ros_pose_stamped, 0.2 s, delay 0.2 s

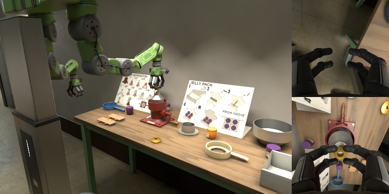R 588 -203 1011, 0 1 -100, -99 -11 0, 11, tips 19 -13 130, 18 14 130, -18 14 131, -18 -14 131. L 383 467 899, 0 0 -100, 26 -97 0, 36, tips 19 26 131, 18 -26 131, -18 -26 131, -18 26 131. Base. Camera -489 -1032 1344, 73 63 -27, 65 -76 -3
right_pose: {position: {x: 0.5883, y: -0.2028, z: 1.0115}, orientation: {x: -0.744, y: 0.668, z: 0.003, w: 0.006}}
right_gripper: {position: 0.0112}
right_thumb: {thumb_x: 0.0187, thumb_y: -0.0132, thumb_z: 0.1298}
right_index: {index_x: 0.0184, index_y: 0.0139, index_z: 0.1301}
right_middle: {middle_x: -0.0184, middle_y: 0.0141, middle_z: 0.1308}
right_ring: {ring_x: -0.0184, ring_y: -0.0139, ring_z: 0.1314}
left_pose: {position: {x: 0.3834, y: 0.4668, z: 0.8994}, orientation: {x: 0.991, y: 0.132, z: -0.001, w: 0.002}}
left_gripper: {position: 0.0359}
left_thumb: {thumb_x: 0.0186, thumb_y: 0.0261, thumb_z: 0.1309}
left_index: {index_x: 0.0184, index_y: -0.0259, index_z: 0.1307}
left_middle: {middle_x: -0.0184, middle_y: -0.0256, middle_z: 0.1308}
left_ring: {ring_x: -0.0184, ring_y: 0.0257, ring_z: 0.1310}
base: {forward: 0.0000, left: 0.0000, turn_left: 0.000}

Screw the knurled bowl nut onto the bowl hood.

right_pose: {position: {x: 0.5887, y: -0.2038, z: 0.9991}, orientation: {x: -0.744, y: 0.668, z: 0.011, w: 0.023}}
right_gripper: {position: 0.0000}
right_thumb: {thumb_x: 0.0183, thumb_y: -0.0083, thumb_z: 0.1270}
right_index: {index_x: 0.0184, index_y: 0.0047, index_z: 0.1250}
right_middle: {middle_x: -0.0184, middle_y: 0.0036, middle_z: 0.1246}
right_ring: {ring_x: -0.0184, ring_y: -0.0022, ring_z: 0.1248}
left_pose: {position: {x: 0.3833, y: 0.4666, z: 0.8995}, orientation: {x: 0.991, y: 0.132, z: -0.001, w: 0.003}}
left_thumb: {thumb_x: 0.0186, thumb_y: 0.0264, thumb_z: 0.1302}
left_index: {index_x: 0.0184, index_y: -0.0261, index_z: 0.1308}
left_middle: {middle_x: -0.0184, middle_y: -0.0258, middle_z: 0.1309}
left_ring: {ring_x: -0.0184, ring_y: 0.0259, ring_z: 0.1311}
base: {forward: 0.0000, left: 0.0001, turn_left: 0.000}
